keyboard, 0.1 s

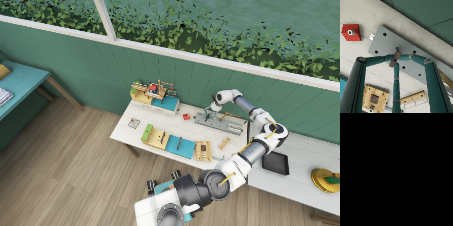R 331 1012 564, -10 99 4, 94 10 -32, 16, tips 0 -15 200, 12 7 199, -12 7 199. Base. Camera 1104, 0 86 51, 100 1 0

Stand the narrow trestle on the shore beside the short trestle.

> x16 thumb 0 3 -1 index -4 -3 -2 middle 4 -2 -2
